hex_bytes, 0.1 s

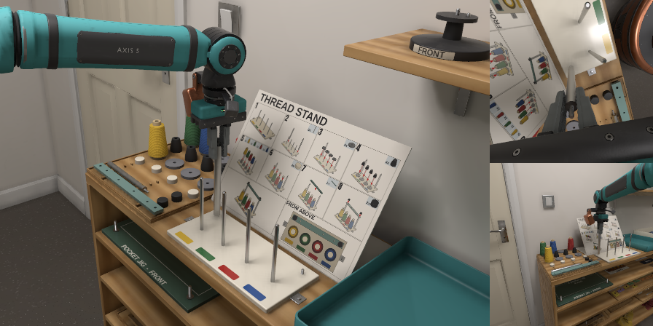R -40 469 965, 0 100 0, -84 0 -54, 15. Camera 648, 2 46 89, 100 -4 0

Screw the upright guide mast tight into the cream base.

800800800801800A6AED2
